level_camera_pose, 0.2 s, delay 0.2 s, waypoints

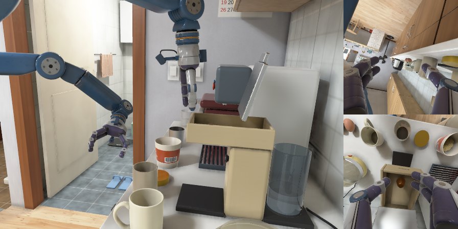R 54 124 655, 10 99 -2, -2 2 100, 44, tips 0 -31 146, 12 30 147, -12 30 147. L -218 339 832, -6 42 -91, 96 26 5, 91, tips 0 55 146, 12 -54 146, -12 -53 146. Camera 418, 1 24 97, 100 -3 0
R514531414510599498498502600044t500500500i500500500m500500500 L446585458494542409596526505091t500500500i500500500m500500500

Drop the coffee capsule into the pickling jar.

R524532413513599497519500598034t500503500i500498500m500498500 L445585458495542409596526506090t500500499
